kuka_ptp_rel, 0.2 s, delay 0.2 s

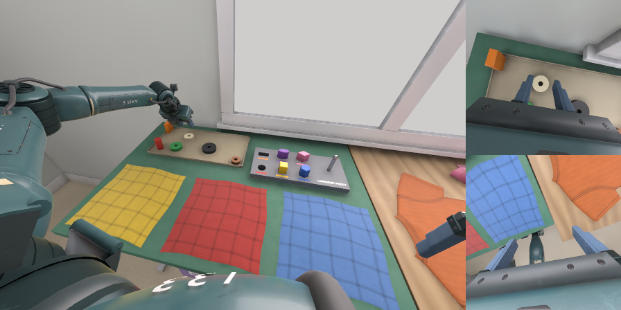R joints 106 69 -89 131 -76 98 -117, 328 -257 965, 0 0 -100, 0 -100 0, 110. L joints 98 62 -112 73 -98 46 28, 615 482 862, 53 10 -84, 17 -99 -1, 39. Torso joints 318. Base. Head 24 41. Camera 106 34 1254, 69 31 -66, 41 -91 0

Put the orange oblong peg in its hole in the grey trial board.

R: PTP_REL {A1 0.02, A2 0.01, A3 0.02, A4 0.05, A5 0.02, A6 0.01, A7 0.04}
L: PTP_REL {A1 -3.12, A2 -1.28, A3 3.19, A4 -9.70, A5 7.06, A6 -0.13, A7 -11.68}
